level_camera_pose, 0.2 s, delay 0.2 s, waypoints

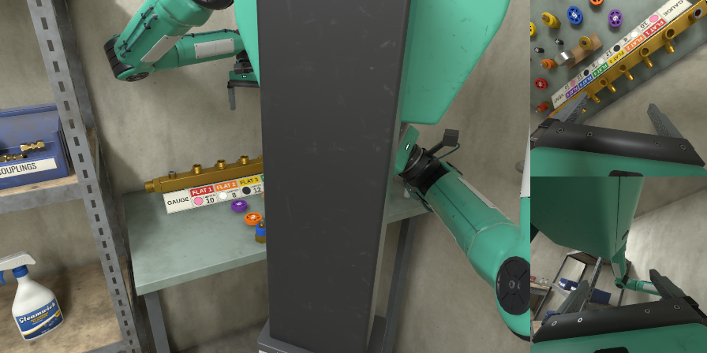R 169 219 678, -78 -59 20, 51 -41 76, 110. L -61 340 1190, 1 100 0, -92 1 40, 110. Base. Camera 609, -1 45 89, 100 2 0
R542555420422441520551459576110 L485585548501600500408501540110 B500500500

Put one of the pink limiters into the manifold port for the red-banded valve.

R545555420422441520551459576110 L487584547500600500409500540110 B543381450
